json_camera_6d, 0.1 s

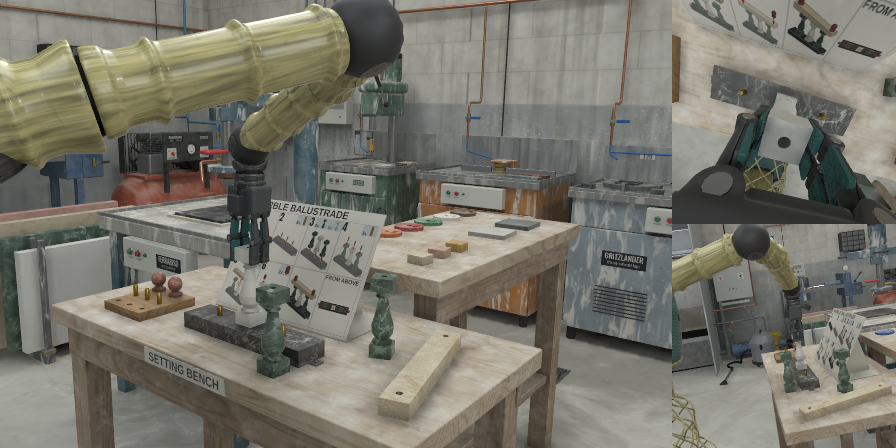R -185 63 1339, -3 98 18, 78 13 -61, 46. Base. Camera 1271, 1 -98 -19
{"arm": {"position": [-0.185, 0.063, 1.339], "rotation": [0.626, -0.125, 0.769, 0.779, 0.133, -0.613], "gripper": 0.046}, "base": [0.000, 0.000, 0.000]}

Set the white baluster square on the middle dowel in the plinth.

{"arm": {"position": [-0.184, 0.069, 1.340], "rotation": [0.627, -0.125, 0.769, 0.779, 0.132, -0.613], "gripper": 0.036}, "base": [0.000, 0.000, 0.000]}
